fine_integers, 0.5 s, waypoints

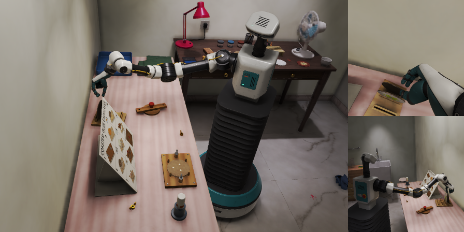R 485 -736 164, 21 19 -96, 34 -93 -11, 13, tips 15 33 124, 24 61 125, 6 61 125, -10 40 66, -21 39 60. Base. Camera 1559 156 1079, -74 -30 -61, -43 90 8
48469,-73649,16437,-29270,-4929,-3638,1340,1525,3257,12446,2416,6086,12548,626,6108,12508,-1004,4013,6635,-2106,3877,5959,0,0,0

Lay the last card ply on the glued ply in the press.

49219,-73748,13229,-29372,-4826,-3686,1346,1533,3261,12448,2383,6140,12565,624,6130,12559,-1011,4018,6670,-2077,3874,5953,-1,20,0
